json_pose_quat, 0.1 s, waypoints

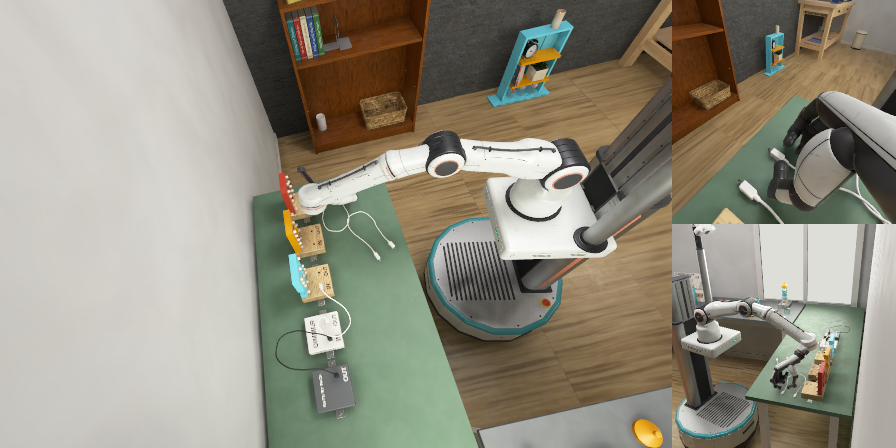R 735 -152 801, 22 -45 -87, -89 -46 1, 12, tips 24 43 154, 25 91 157, 9 62 105, -14 57 94, -30 55 85. Base. Camera 600 609 1818, 12 -50 -86, -99 -2 -12
{"arm": {"position": [0.735, -0.152, 0.801], "rotation": [0.138, 0.827, -0.499, 0.218], "gripper": 0.012, "thumb": [0.024, 0.043, 0.154], "index": [0.025, 0.091, 0.157], "middle": [0.009, 0.062, 0.105], "ring": [-0.014, 0.057, 0.094], "little": [-0.030, 0.055, 0.085]}, "base": [0.000, 0.000, 0.000]}

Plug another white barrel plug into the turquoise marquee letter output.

{"arm": {"position": [0.734, -0.156, 0.798], "rotation": [0.134, 0.825, -0.504, 0.217], "gripper": 0.013, "thumb": [0.024, 0.042, 0.155], "index": [0.024, 0.092, 0.157], "middle": [0.009, 0.061, 0.104]}}
